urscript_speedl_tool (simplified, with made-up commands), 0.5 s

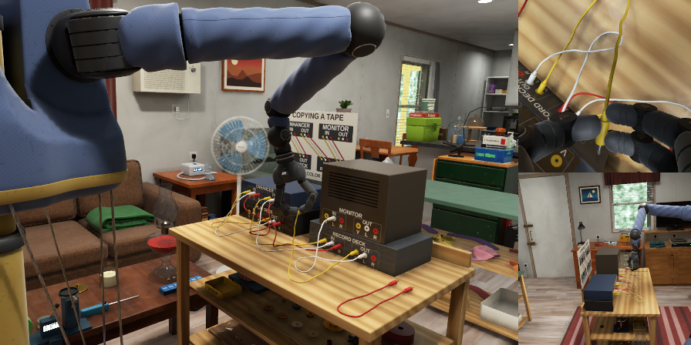R 142 365 1295, 28 96 -6, -92 28 26, 3, tips 0 -15 159, 15 10 160, -15 11 160. Base. Camera 1319, 1 18 98, 100 -3 0

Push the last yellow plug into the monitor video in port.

speedl(in_tool([-0.104, -0.077, 0.069, 0.28, 0.35, 0.89]), a=5)
rq_move(255)
set_thumb([0.000, 0.002, 0.000])
set_index([0.000, 0.000, 0.000])
set_middle([0.000, -0.002, -0.001])
set_base([0.000, 0.000, 0.000])
